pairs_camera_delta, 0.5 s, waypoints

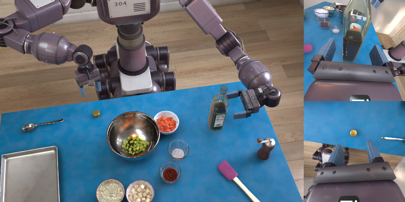R -269 -48 1591, 9 82 57, -86 35 -37, 62. L 347 20 1558, -98 21 -1, -18 -81 56, 94. Camera 1431, -2 -57 -82

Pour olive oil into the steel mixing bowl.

R: position x=+0 y=-1 z=+0 | L: position x=+29 y=-79 z=-25 rotation rx=+1.7 ry=-1.9 rz=-12.7
